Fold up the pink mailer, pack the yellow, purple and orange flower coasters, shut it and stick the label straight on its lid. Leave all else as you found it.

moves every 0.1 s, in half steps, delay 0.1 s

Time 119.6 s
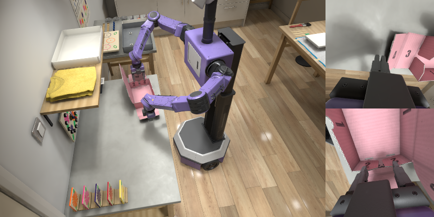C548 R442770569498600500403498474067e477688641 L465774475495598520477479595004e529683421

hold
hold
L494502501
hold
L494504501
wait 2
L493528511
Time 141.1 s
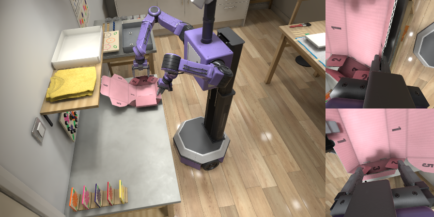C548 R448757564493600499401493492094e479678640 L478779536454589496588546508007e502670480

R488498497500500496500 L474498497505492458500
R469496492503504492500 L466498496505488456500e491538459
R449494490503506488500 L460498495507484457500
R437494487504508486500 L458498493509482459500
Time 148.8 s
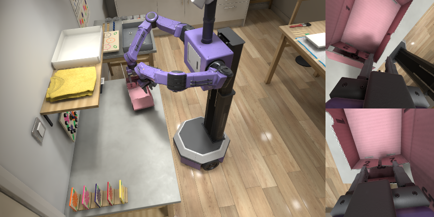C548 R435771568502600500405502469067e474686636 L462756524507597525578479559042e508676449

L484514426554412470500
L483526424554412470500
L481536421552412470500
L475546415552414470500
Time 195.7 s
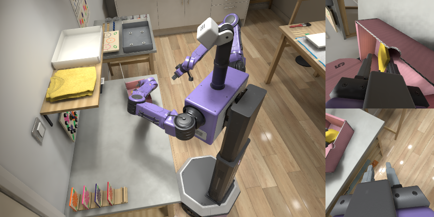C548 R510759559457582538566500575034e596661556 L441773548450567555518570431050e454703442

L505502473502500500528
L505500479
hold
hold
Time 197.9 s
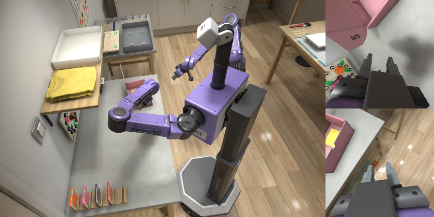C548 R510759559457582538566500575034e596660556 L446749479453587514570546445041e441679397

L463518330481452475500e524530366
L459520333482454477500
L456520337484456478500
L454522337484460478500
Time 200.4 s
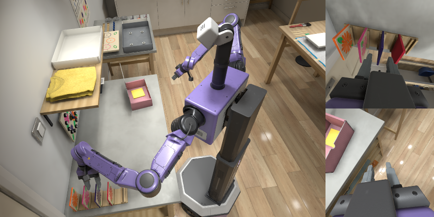C548 R510759559457582538566500575034e596660556 L399757358504594466599500511041e472708339

L502562489
L500558490
L501538492
L501520496
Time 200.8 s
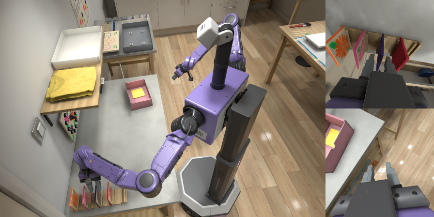C548 R510759559457582538566500575034e596660556 L399765357504594466599500512030e472708338

hold
L500500500500500500470
L500500500
hold
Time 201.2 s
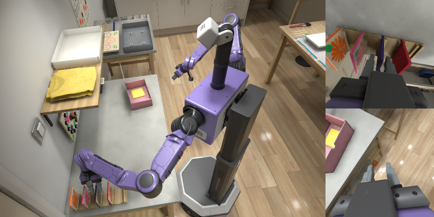C548 R510759559457582538566500575034e596660556 L400768357504594466599500512015e472709338

hold
L500496500
L500480500
L500462500
L500462500
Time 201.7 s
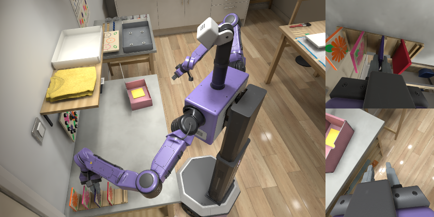C548 R510759559457582538566500575034e596660556 L399767357504594466599500512011e472708338

hold
hold
hold
hold
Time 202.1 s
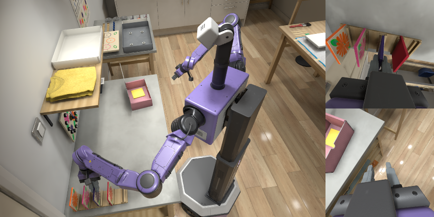C548 R510759559457582538566500575034e596660556 L400762357504594466599500512011e472708338

hold
L513468540505506503500
L526438581509512507500
L538418617512518510500
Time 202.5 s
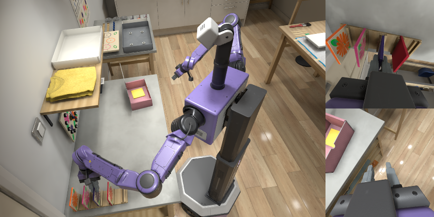C548 R510759559457582538566500575034e596660556 L400762357504594466599500512011e472708338

L548420628512520510500
L555430631512522510500
L559440632512524512500
L566448637515526514500
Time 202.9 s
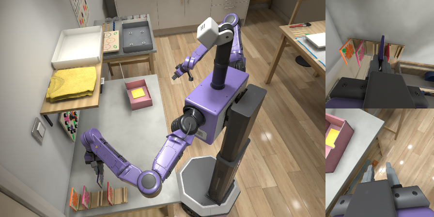C548 R510759559457582538566500575034e596660556 L406749377495596472600506501011e473707338

L571454644515528516500
L574462646515530516500
L573470644513530514500
L573476644513530516500
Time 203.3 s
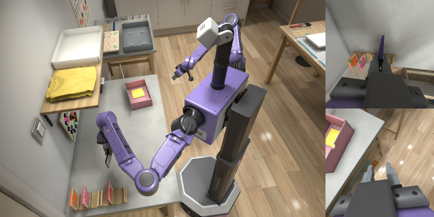C548 R510759559457582538566500575034e596660556 L417741399483597481598515487011e470704339

L574482648513530516500
L574488648515530518500
L572492648515532518500
L570498646515532518500
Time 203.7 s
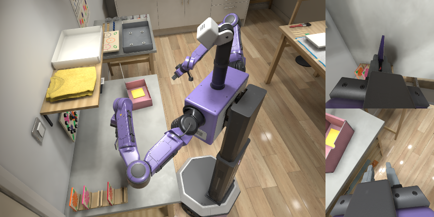C548 R510759559457582538566500575034e596660556 L428738422471595491593525473011e462697346

L566500647513532518500
L565506651513534518500
L563510656514536520500
L561516656514536520500e449442643
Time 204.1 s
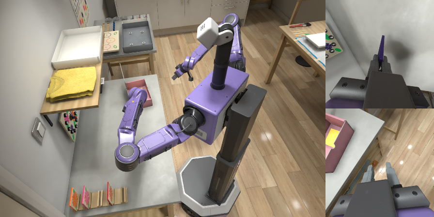C548 R510759559457582538566500575034e596660556 L439738445461592503584537459011e451686360

L557518655514534520500e456462648
L551522656513534518500
L545526659513536518500
L538530662513536518500
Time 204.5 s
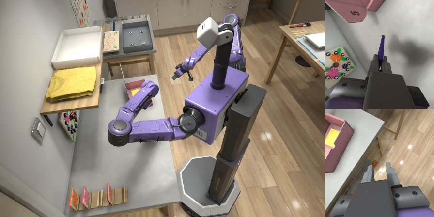C548 R510759559457582538566500575034e596660556 L448740470453587516570548448011e443678384

L532534663514536520500e496518641
L522538663514536520500
L513542660512536520500
L500546656511536518500e514548607
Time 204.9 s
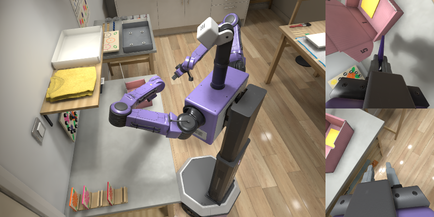C548 R510759559457582538566500575034e596660556 L453746495449580531554558439011e442678408

L490548652509534519500e519552598
L475550648509532517500e521562588
L462552646509530517500
L445556641509530515500
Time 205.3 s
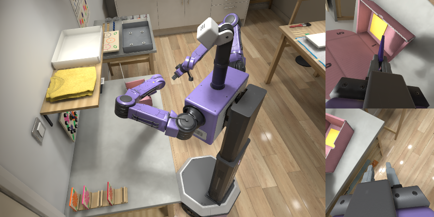C548 R510759559457582538566500575034e596660556 L452753520448573544536566433011e445686425

L438560632507528515500
Re500502500 L447566603504520511500e532558557
L465568571503512508500e528556544
L482558540
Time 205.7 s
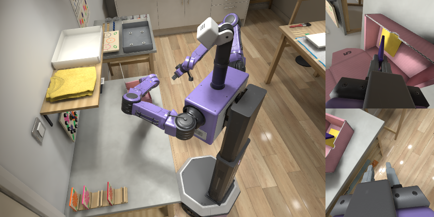C548 R510759559457582538566500575034e596660556 L443763541450568554521570431011e450695437

L491542520
L497524509
L498512502500500500539
L503508493
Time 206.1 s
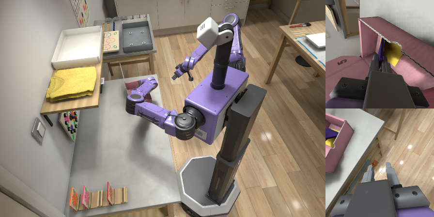C548 R510759559457582538566500575034e596660556 L441771547450567555518571431011e453701441

L504506485500500500540
L506506477500500500540
L507502472500500500531
L505500479
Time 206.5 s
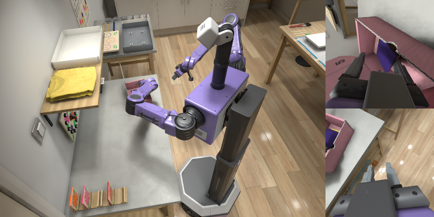C548 R510759559457582538566500575034e596660556 L442772545450567555518570431090e452701440

hold
L501500496
hold
hold
hold
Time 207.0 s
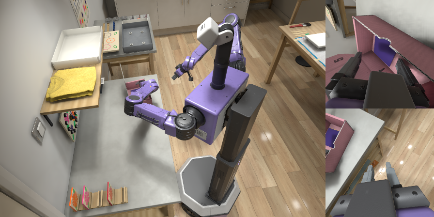C548 R510759559457582538566500575034e596660556 L442772542450567555518570431094e451700438

L505468491
L512436476e483466470
L520412438e465446435
L525408398e455440406
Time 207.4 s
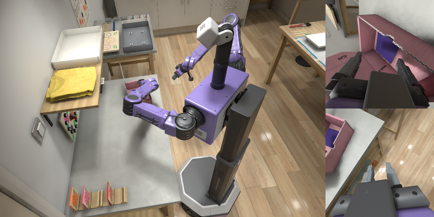C548 R510759559457582538566500575034e596660556 L443767540450567555518570431094e450698437

L524416368498494498500e457438394
L520426357497488494500e465442388
L515440349492476487500e476448395
L508452344487468482500e484450397
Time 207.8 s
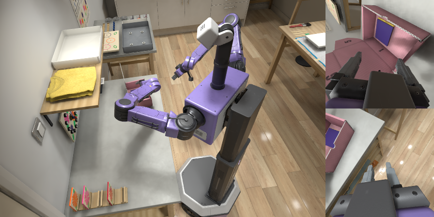C548 R510759559457582538566500575034e596660556 L447753520449568553521570432094e443689421

L500466336484458478500e490458396
L491478329481452475460e496466393
L482492326479446471460e500476392
L472504326477442470461e506484391
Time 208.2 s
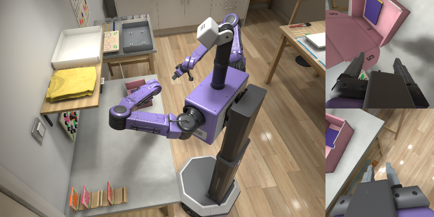C548 R510759559457582538566500575034e596660556 L447747494448577537544561434064e441682404

L464516328476438468500e510496391
L456524329476438468500e516508390
L449530334476438468500e519518387
L442534338476438468500e524528392
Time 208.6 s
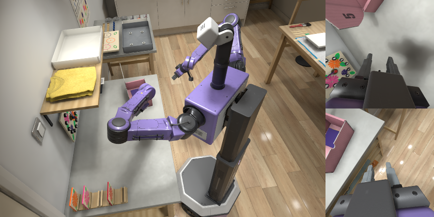C548 R510759559457582538566500575034e596660556 L441749467455589510573543447040e442680385

L436536342478442469500
L431538347479444471500
L428536352479448473500
L425534357481452475500
